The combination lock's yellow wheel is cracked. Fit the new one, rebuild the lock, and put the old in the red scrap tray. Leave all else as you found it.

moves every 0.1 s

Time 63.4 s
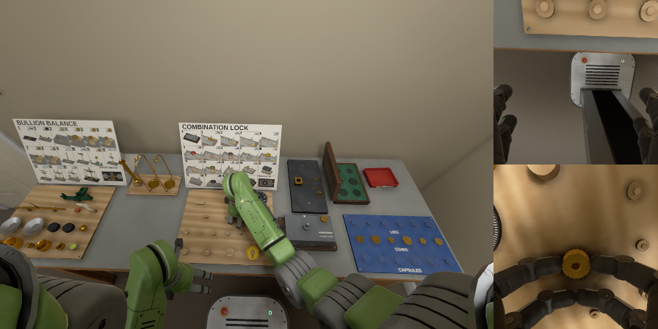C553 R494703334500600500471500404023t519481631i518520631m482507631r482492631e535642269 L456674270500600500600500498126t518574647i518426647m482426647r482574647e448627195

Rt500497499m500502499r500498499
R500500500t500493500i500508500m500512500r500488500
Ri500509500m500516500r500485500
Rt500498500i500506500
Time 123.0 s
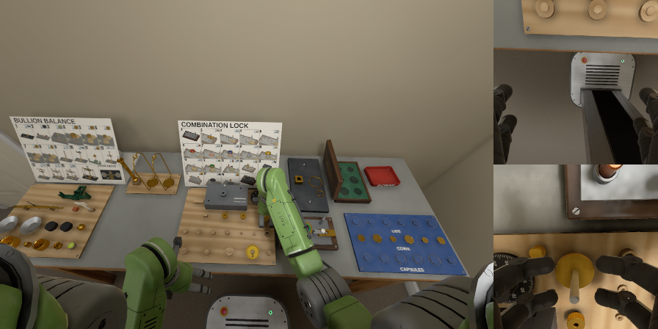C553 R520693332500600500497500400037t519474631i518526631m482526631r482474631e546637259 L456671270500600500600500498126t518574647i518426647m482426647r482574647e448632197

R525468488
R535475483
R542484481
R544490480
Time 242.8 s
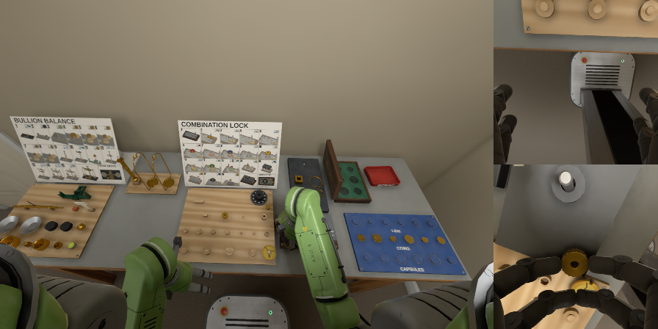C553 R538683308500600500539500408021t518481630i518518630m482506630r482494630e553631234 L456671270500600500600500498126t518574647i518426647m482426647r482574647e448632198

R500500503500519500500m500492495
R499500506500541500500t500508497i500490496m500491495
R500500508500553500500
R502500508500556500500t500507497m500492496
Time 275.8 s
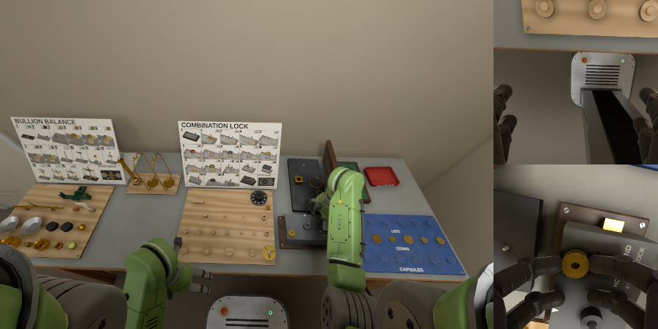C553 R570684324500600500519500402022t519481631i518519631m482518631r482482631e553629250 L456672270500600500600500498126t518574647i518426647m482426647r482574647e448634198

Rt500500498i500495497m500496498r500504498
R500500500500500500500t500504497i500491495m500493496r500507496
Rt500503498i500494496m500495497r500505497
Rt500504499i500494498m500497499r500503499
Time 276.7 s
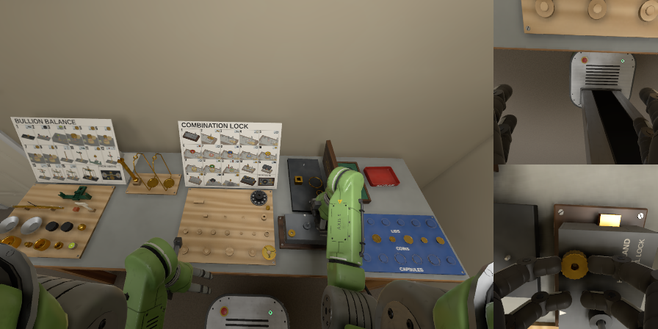C553 R570685325500600500494500400021t519481630i518518631m482512628r482488628e554629250 L456672270500600500600500498126t518574647i518426647m482426647r482574647e448634198

R502499508500557499500i500492497m500499500r500501500
R504500508500559500500t500504498i500491496m500498499r500502499
R506500507500560500500t500505498i500490496m500497499r500503499
R507499506500560500500t500506498i500489495m500496499r500504499
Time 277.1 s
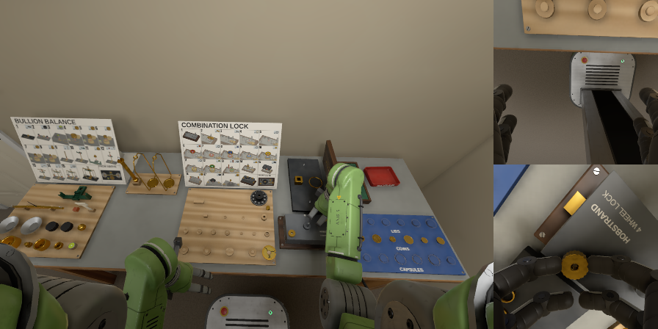C553 R572685328500600500419500441020t519481630i518517631m482510627r482490627e555633254 L456672270500600500600500498126t518574647i518426647m482426647r482574647e448634198

R508499504500560500500t500506497i500488494m500496498r500504498
R509500502500559500500
R510500500500559500500t499505497i500490495m500501500r500499500
R510500498500559500500t499504498i500492496m500503501r500497501
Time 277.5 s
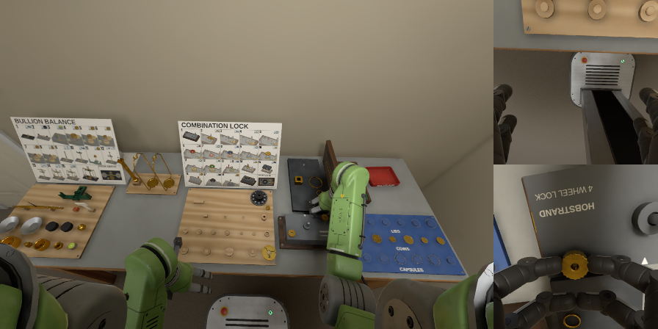C553 R575685329500600500403500526020t518482630i518517631m482508626r482492626e556636256 L456672270500600500600500498126t518574647i518426647m482426647r482574647e448634198

R509500496500559500500t500503499i500493497m500504502r500496502
R508499494500560500500t500502499i500493497
R506500493500560500500
R505500492500559500500m500501501
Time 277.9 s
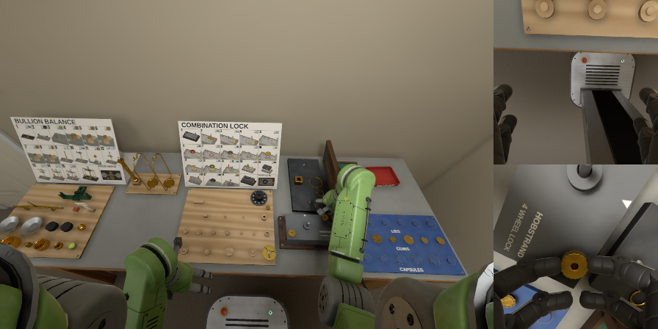C553 R578685327500600500450500587021t518481630i518517631m482511628r482489628e556639255 L456672270500600500600500498126t518574647i518426647m482426647r482574647e448634198

R503500490500559500500t500503499
R501500490500559500500t500504498i500491496m500498499r500501499
R499500490499559500500t500505498i500490496r500502499
R497500490499559500500m500497499
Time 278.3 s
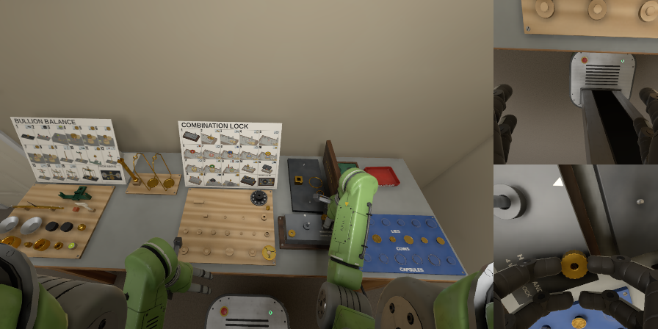C553 R578685323500600500535500594020t518481630i518517631m482510627r482490627e556643253 L456672270500600500600500498126t518574647i518426647m482426647r482574647e448634198

R494500492500560500500i500490495r500502499
R493500493500556500500t500504499i500492497m500499500r500501500
R496499495500534500500t500501499i500497499m500501500r500499500
R498498498500512500500t500499500i500501500m500502500
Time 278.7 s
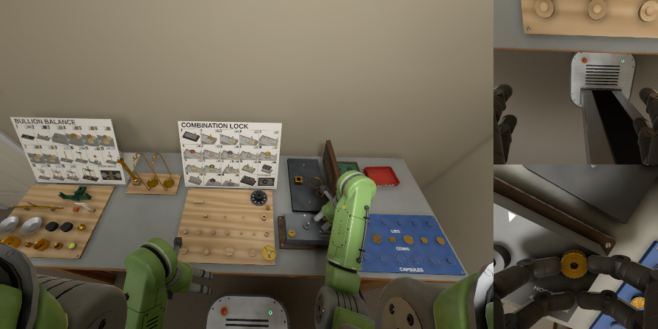C553 R576684321500600500590500544021t518480630i518517631m482509627r482490627e555645251 L456672270500600500600500498126t518574647i518426647m482426647r482574647e447634198

Rm500503500r500497500
R500499499500496500500t500498499i500502499m500503500r500497500
R503499501500475501500t500498499i500502499m500503500r500497500
R505498504500453501500t500495500i500505500m500508501r500492501e502491503 Le500501500
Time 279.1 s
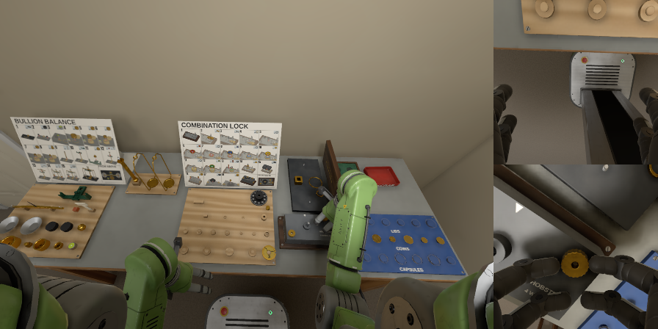C553 R577684321500600500576500565027t518478630i518520631m482512627r482487627e555644251 L456672270500600500600500498126t518574647i518426647m482426647r482574647e448634198

R506498506500442500500t500497501i500505500m500510503r500490503
R504497507501440500500i500503500m500509503
R502497509501441500500m500506502r500495502
R500498509500441500500t500501500r500497501
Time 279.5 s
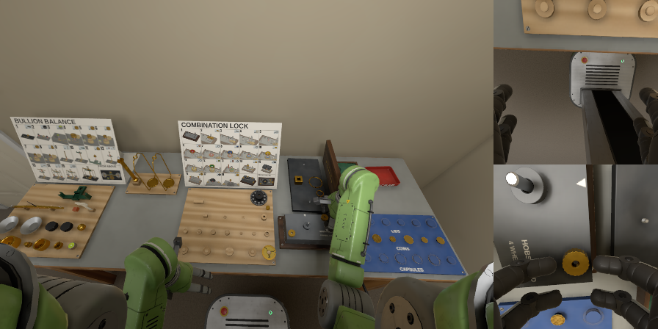C553 R578683325500600500498500600033t518475631i518524631m482522630r482478630e556640254 L456672270500600500600500498126t518574647i518426647m482426647r482574647e448634198

R499498509500440499500
R497497508500440500500
R495497506500441500500
R493498505501441500500
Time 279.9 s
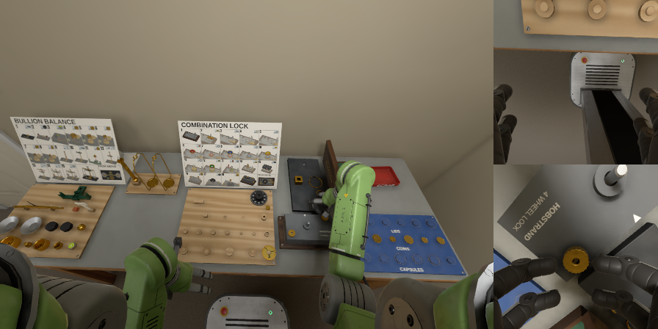C553 R577682328500600500421500561032t518476631i518524631m482523630r482477630e556637256 L456672270500600500600500498126t518574647i518426647m482426647r482574647e448634198

R491498504501441500500
R491497502500440500500e498489499 Le500501500
R491498499500441500500e498489497
R491498498500441500500e498491495
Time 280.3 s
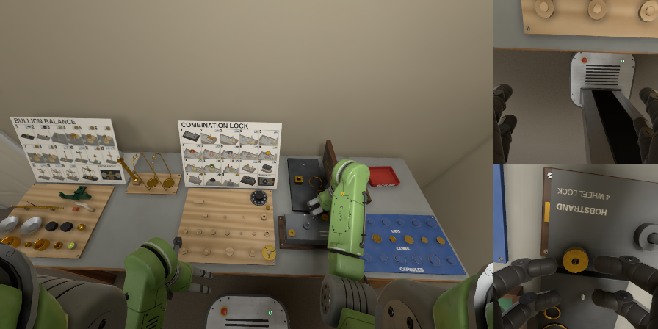C553 R573682329500600500403500477032t518476631i518524631m482523630r482477630e555633256 L456672270500600500600500498126t518574647i518426647m482426647r482574647e448635198

R492497496500441500500e497491494 Le500499499
R493497495500441500500
R494499493500440500500
R495501492500440500500t500504500i500497500m500498500r500502500
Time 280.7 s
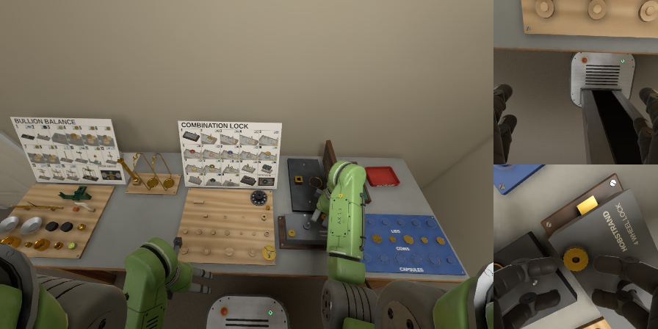C553 R571681327500600500447500415032t518476631i518524631m482523630r482477630e554629253 L456672270500600500600500498126t518574647i518426647m482426647r482574647e448634198

R497507491500441500500t500506500i500495500m500496500r500504500
R499511491500445500500i500495500m500496500r500504500
R500508494500466500500i500495500m500496501r500504501
R500503497500488500500t500497500i500495500m500496500r500504500
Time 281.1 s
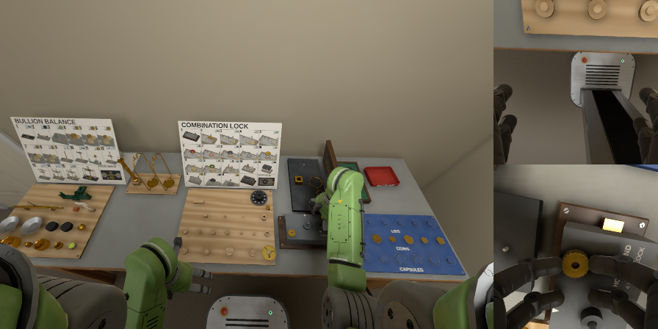C553 R570684324500600500518500402022t518481631i518519631m482519630r482481630e553628249 L456672270500600500600500498126t518574647i518426647m482426647r482574647e448634198

R500501499i500501500m500495500r500505500
Ri500501500m500495500r500505500
Rm500495500r500505500
Rm500495500r500505500
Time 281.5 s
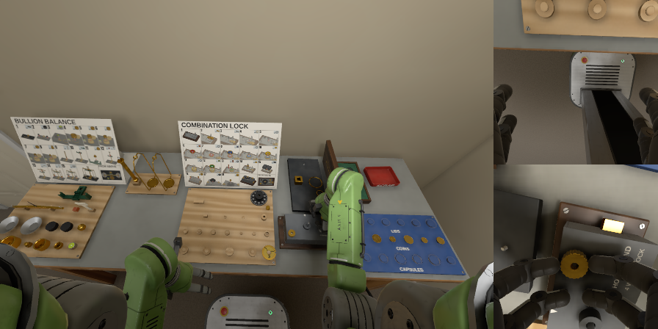C553 R570685324500600500519500402025t518478631i518519631m482513631r482487631e553628249 L456672270500600500600500498126t518574647i518426647m482426647r482574647e448634198

Rm500495500r500505500
Rm500495500r500505500
Rm500495500r500505500
Rm500495500r500505500
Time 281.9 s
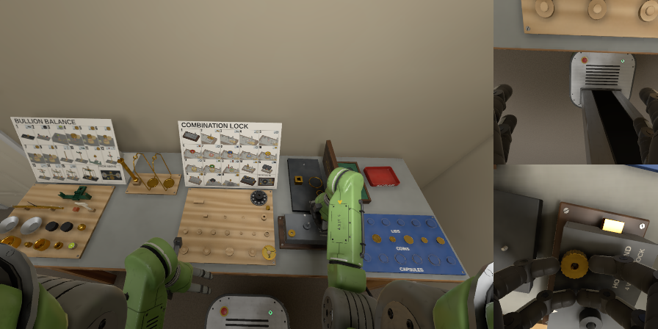C553 R570684324500600500519500402025t518478631i518519631m482507631r482493631e553628249 L456672270500600500600500498126t518574647i518426647m482426647r482574647e448634198

Rt500505499i500496498m500498498r500503498
Rt500509497i500491496m500494495r500506495
R500500500500504500500t500510496i500488494m500490493r500510493
R500500503500523500500t500508497i500489495m500491495r500508495
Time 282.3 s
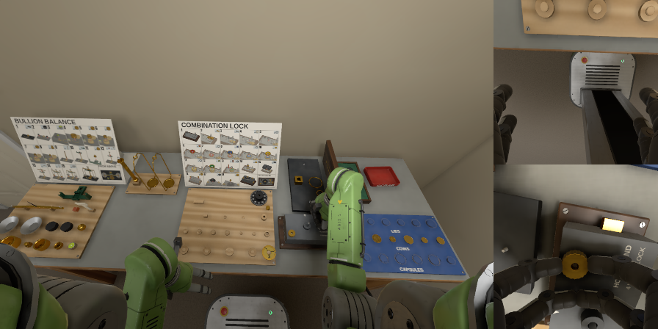C553 R570685324500600500513500401020t518482630i518517630m482506629r482494629e553628249 L456672270500600500600500498126t518574647i518426647m482426647r482574647e448634198

R500499507500545500500r500508496
R502499508500555500500i500490496m500492496
R503500508500557500500
R505500507500558500500t501506497
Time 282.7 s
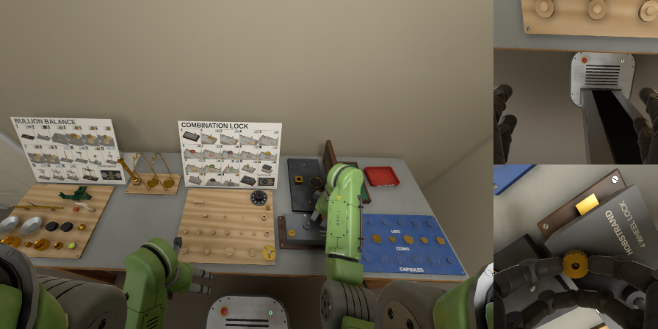C553 R571685328500600500437500422020t518483630i518518630m482506630r482494630e554631253 L456672270500600500600500498126t518574647i518426647m482426647r482574647e448634198

R507500505500558500500
R508500504500557500500
R508500502500557500500
R509500500500558499500e502504502
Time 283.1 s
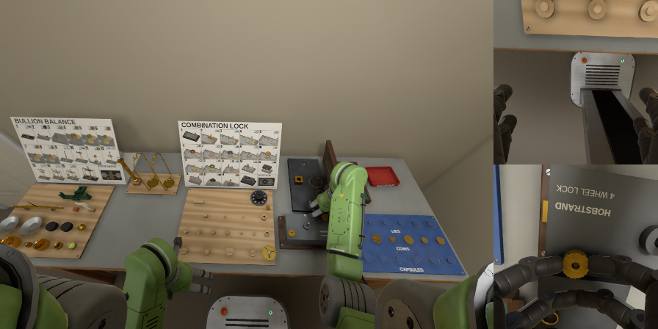C553 R574685329500600500400500497020t519483630i518518631m482506630r482494630e555634256 L456672270500600500600500498126t518574647i518426647m482426647r482574647e448634198

R509500498500558500500e502504501
R508500496500557500500e501505499
R507499495500557500500
R506500493500557500500
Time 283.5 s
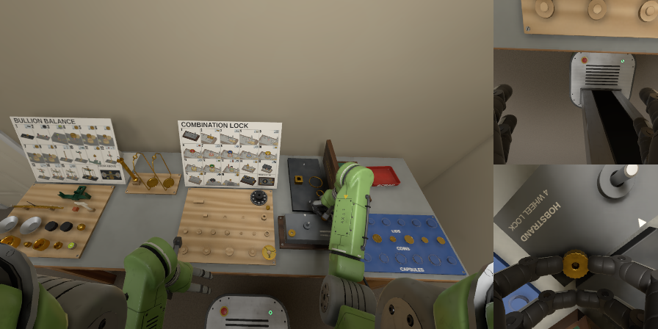C553 R577684328500600500433500574020t519482630i518518631m482506630r482494630e556636256 L456671270500600500600500498126t518574647i518426647m482426647r482574647e448634198

R505500492500557500500
R503500491500557500500
R501500491500558500500
R499500491500557500500
